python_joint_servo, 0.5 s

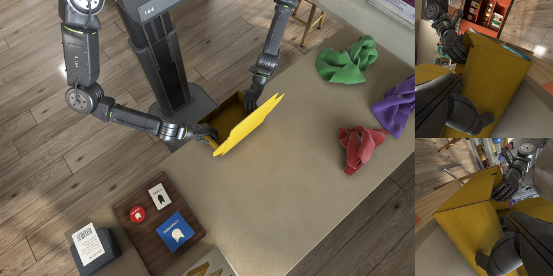R joints 14 38 -46 92 73 -30 -83, 457 -107 33, 50 12 -86, 2 99 14, 13, tips 11 31 101, 19 57 104, 4 57 105, -11 57 102, -23 56 92. L joints 56 46 -110 91 69 3 -48, 458 124 27, 49 -11 -87, -1 99 -13, 3, tips 14 -32 103, 20 -48 104, 5 -48 104, -10 -50 102, -23 -51 92. Torso joints 831. Base. Camera 773 -297 944, -33 19 -92, 61 79 -6
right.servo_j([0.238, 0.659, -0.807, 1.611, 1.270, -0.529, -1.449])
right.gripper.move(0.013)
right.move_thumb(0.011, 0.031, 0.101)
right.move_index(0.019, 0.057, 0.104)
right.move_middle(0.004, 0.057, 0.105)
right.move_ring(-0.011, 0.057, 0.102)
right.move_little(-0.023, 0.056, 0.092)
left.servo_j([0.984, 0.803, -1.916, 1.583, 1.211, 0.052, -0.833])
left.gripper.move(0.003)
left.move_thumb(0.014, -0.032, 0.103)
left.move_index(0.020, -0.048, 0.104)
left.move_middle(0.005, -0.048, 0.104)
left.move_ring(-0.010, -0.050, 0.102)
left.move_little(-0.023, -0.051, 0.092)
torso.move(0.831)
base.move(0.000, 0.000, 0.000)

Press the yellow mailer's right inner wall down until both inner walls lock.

right.servo_j([0.245, 0.663, -0.805, 1.616, 1.267, -0.545, -1.432])
right.gripper.move(0.000)
right.move_thumb(0.018, 0.065, 0.081)
right.move_index(0.017, 0.033, 0.096)
right.move_middle(0.004, 0.042, 0.100)
right.move_ring(-0.010, 0.051, 0.101)
right.move_little(-0.023, 0.053, 0.091)
left.servo_j([0.979, 0.803, -1.916, 1.581, 1.210, 0.064, -0.834])
left.gripper.move(0.000)
left.move_thumb(0.019, -0.067, 0.081)
left.move_index(0.017, -0.032, 0.096)
left.move_middle(0.004, -0.033, 0.094)
left.move_ring(-0.009, -0.045, 0.100)
left.move_little(-0.020, -0.048, 0.091)
